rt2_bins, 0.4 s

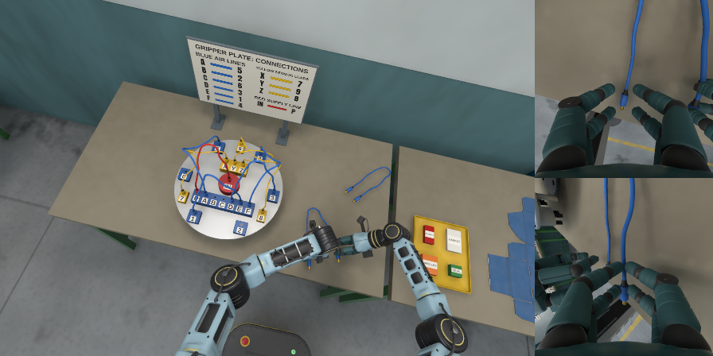R 536 -135 840, -20 65 -73, 22 -70 -68, 1, tips 18 -8 132, 19 9 131, -19 12 131, -19 -11 131. L 496 -38 838, 0 0 -100, 32 -95 0, 22, tips 18 19 131, 19 -19 131, -19 -20 131, -19 20 131. Base. Camera 250 150 1939, 42 2 -91, 20 -98 7

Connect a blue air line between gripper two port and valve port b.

0 128 128 128 128 128 128 255 128 128 128 128 128 128 128 128 128 128 128 128 128 127 124 128 128 112 204 128 128 128 128 128 128 128 128 128 128 128 128 128 128 128
